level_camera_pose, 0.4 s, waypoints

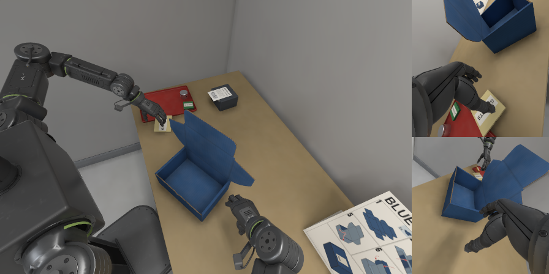R 102 591 128, -4 100 6, -36 -7 93, 74, tips 13 -4 104, 18 83 106, 4 83 105, -11 83 102, -23 82 89. L -218 643 545, 0 100 6, -96 -1 28, 66, tips 12 0 105, 17 -79 106, 3 -77 106, -10 -78 103, -24 -79 90. Base. Camera 1571, 2 81 58, 100 -2 0
R525648282496600506464493593074t500500500i500500500m500500500r500500500l500500500 L446661386500600506404499528066t500500500i500500500m500500500r500500500l500500500 B500500500

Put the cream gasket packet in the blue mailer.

R525648282497600506464493593074r500499500l499501499 L450669402500599512400500498081t500517495i500483494m500482496r500483496l501485491
